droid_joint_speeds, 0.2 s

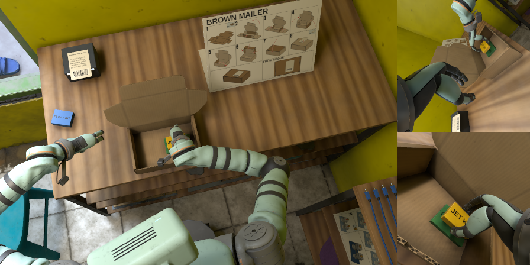R joints 47 37 -55 116 55 -109 105, 460 -88 48, 0 -1 -100, 100 2 0, 40, tips 14 13 105, 17 66 105, 3 67 105. L joints 49 74 -41 124 91 -51 -5, 469 171 185, 38 -5 -93, -29 94 -17, 31, tips 12 -17 104, 17 -61 105, 3 -61 105. Torso joints 262. Base. Camera 76 -74 1296, 31 -7 -95, -19 -98 2

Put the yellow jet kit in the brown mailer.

[-0.09, -0.04, -0.08, -0.12, -0.23, 0.21, -0.08, 0.68, -0.008, -0.001, -0.003, 0.000, 0.000, 0.000, 0.000, 0.000, 0.000, 0.00, 0.00, 0.00, 0.00, 0.00, 0.00, 0.00, 0.62, 0.000, 0.000, 0.000, 0.000, 0.000, 0.000, 0.000, 0.000, 0.000, 0.000, 0.000, 0.000, 0.00]
